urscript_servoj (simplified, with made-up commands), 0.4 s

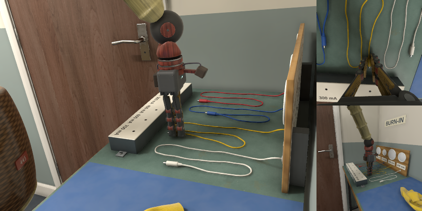R joints -7 31 34 80 0 35 -158, 640 72 24, 0 0 -100, -26 -96 0, 11. Torso joints 262. Base. Camera 689 -670 411, -12 91 -39, 99 8 -12
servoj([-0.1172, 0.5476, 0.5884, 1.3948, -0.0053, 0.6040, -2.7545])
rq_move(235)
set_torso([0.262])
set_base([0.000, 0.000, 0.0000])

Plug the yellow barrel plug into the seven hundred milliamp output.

servoj([-0.1505, 0.3727, 0.6263, 1.5197, -0.1596, 0.4816, -2.5802])
rq_move(255)
set_base([0.000, 0.000, -0.0001])
